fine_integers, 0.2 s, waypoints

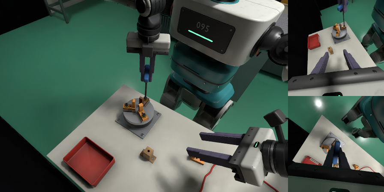R 341 -65 211, 0 0 -100, -67 74 0, 17. L 408 217 191, 10 -72 -69, -99 -4 -10, 60. Base. Camera 668 251 634, -46 -46 -76, -72 69 2
34099,-6539,21116,-11316,29281,-39,1718,40810,21704,19109,17739,-17805,8661,5967,0,0,0

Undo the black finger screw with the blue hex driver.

34100,-6538,20725,-11315,29280,-35,15,40820,21734,19087,17739,-17804,8660,5967,0,-1,0
